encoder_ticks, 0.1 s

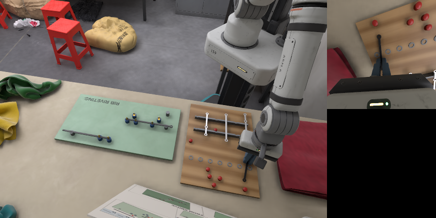R joints -43 46 104 0 30 16, 448 366 20, 0 0 -100, 46 -89 0, 5. Torso joints 525. Base. Camera 869 408 650, -42 -47 -77, -76 65 2
1555,2574,3226,2050,2393,2225,5,525,0,0,2048

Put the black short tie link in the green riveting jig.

1555,2574,3226,2050,2393,2225,0,525,0,0,2048
